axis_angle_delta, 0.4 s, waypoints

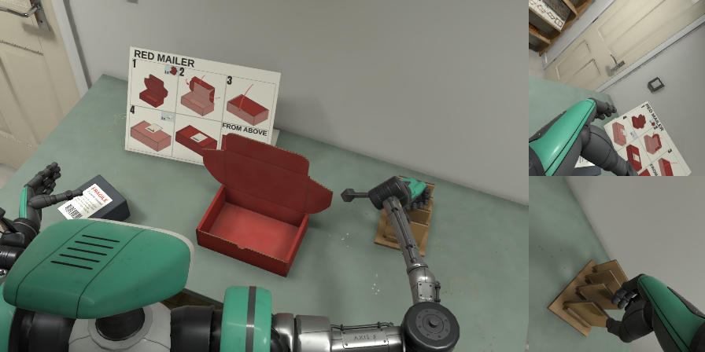R 488 -576 127, -11 -41 -91, 96 -27 0, 24, tips 15 27 124, 21 66 125, 4 66 125, -12 67 122, -28 69 109. L 468 240 222, 69 -72 -1, -72 -68 14, 96, tips 15 12 123, 21 -106 124, 4 -106 125, -13 -107 122, -28 -104 102. Base. Camera -342 -224 1280, 63 0 -78, 4 -100 3

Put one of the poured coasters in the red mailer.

right position: -0.3 0.1 -1.1; rotation: 0.27 -0.96 -0.08 0.2; gripper: 2.4; thumb: 0.0 0.0 0.0; index: 0.0 -0.1 0.1; middle: 0.0 0.0 0.1; little: 0.0 0.1 0.0
left position: 0.0 0.0 0.0
base: 0.0 0.0 0.0
